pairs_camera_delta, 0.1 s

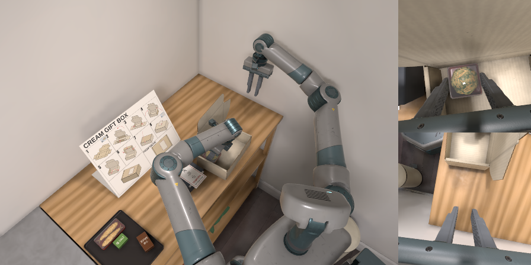R 262 -200 1409, -4 68 73, -83 -43 35, 30. L 64 105 1388, -26 47 85, 55 -64 53, 69. Base. Camera 1182, 0 -63 -77

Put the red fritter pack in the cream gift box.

R: position x=+0 y=+0 z=-1 rotation rx=+0.1 ry=+0.0 rz=+0.0 | L: position x=+0 y=+13 z=+14 rotation rx=-0.1 ry=+0.0 rz=+0.0 grip=-3 | base forward=+0 left=+0 turn_left=+0.0
